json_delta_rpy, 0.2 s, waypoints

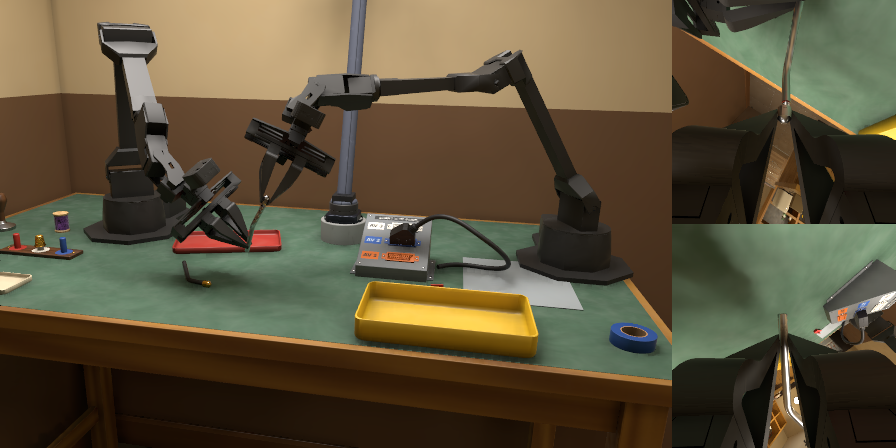R 295 -119 75, -1 77 -63, -76 41 50, 7. L 344 -62 170, 56 -26 -79, -22 87 -44, 11. Camera 1218 225 384, -94 -19 -27, -20 98 2

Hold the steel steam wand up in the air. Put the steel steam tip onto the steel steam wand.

{"right": {"grip": 0.00}, "left": {"position": {"x": -0.3, "y": 0.8, "z": -0.9}, "rotation": {"roll": 0.2, "pitch": 0.1, "yaw": 0.1}, "grip": 0.01}}
